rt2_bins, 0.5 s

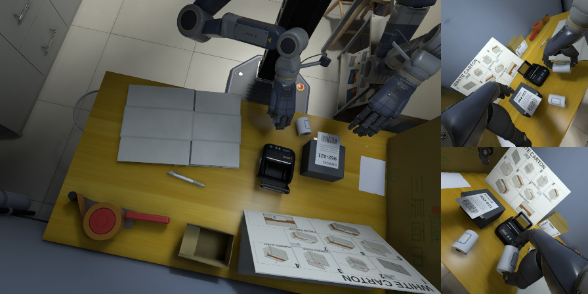R 439 -51 863, -2 -2 -100, 97 24 -2, 52, tips 15 13 124, 24 80 126, 7 80 125, -10 42 57, -22 42 51. L 427 166 963, 0 0 -100, -91 42 0, 96, tips 15 12 123, 21 -106 124, 4 -106 125, -13 -107 122, -28 -104 102. Base. Camera 834 -220 1645, -30 1 -95, -20 98 7

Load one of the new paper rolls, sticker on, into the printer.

0 161 137 130 123 134 201 155 128 128 128 128 128 128 128 128 128 128 128 128 128 128 128 128 128 128 128 128 128 0 128 128 128 128 128 128 128 128 128 128 128 128 128 128 128 128 128 128
